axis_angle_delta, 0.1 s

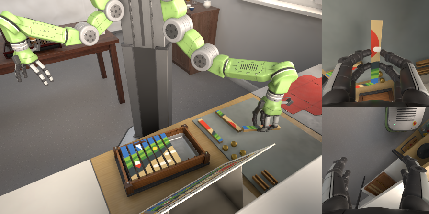R 349 -385 235, 0 0 -100, 0 100 0, 126, tips 18 -74 147, 18 74 147, -18 74 147, -18 -74 147. L 248 635 78, 5 -5 -100, 92 39 2, 17, tips 19 16 146, 18 -17 146, -18 -17 146, -18 16 146. Base. Camera 1009 426 721, -75 -24 -61, -28 96 -3

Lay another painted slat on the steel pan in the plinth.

right position: 0.0 0.0 0.0; rotation: 0.99 -0.14 -0.01 0.1
left position: 2.5 -4.7 0.4; rotation: -0.14 -0.21 -0.97 11.1; gripper: 0.3; thumb: 0.0 -0.8 -0.3; index: 0.0 1.2 -0.5; middle: 0.0 1.2 -0.4; ring: 0.0 -1.2 -0.5
base: 0.0 0.0 0.0
